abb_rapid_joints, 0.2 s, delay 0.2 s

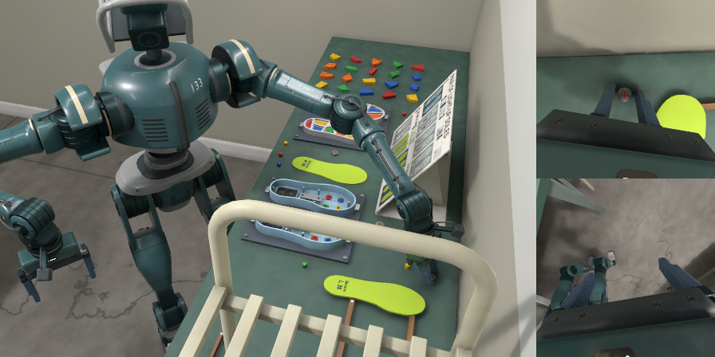R joints 82 93 -84 128 90 -89 36, 307 -383 972, -1 0 -100, -2 -100 0, 110. L joints 78 35 -97 45 78 -56 41, 667 395 856, 34 16 -93, 42 -91 0, 36. Torso joints 414. Base. Camera 1137 -343 1850, -66 39 -65, 53 85 -2
T_ROB_R: MoveAbsJ [82.4,93.1,-84.5,128.3,89.5,-88.6,36.2], vmax, fine, tool0;
T_ROB_R: g_MoveTo 110.0;
T_ROB_L: MoveAbsJ [78.3,35.4,-96.8,45.1,77.8,-56.0,41.2], vmax, fine, tool0;
T_ROB_L: g_MoveTo 36.4;
Set_torso [413.9];
Set_base [0.0,0.0,0.0];

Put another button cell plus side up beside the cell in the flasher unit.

T_ROB_L: MoveAbsJ [78.3,35.3,-96.8,45.1,77.6,-56.1,41.8], vmax, fine, tool0;
T_ROB_L: g_MoveTo 17.4;
Set_base [-0.1,0.2,0.0];
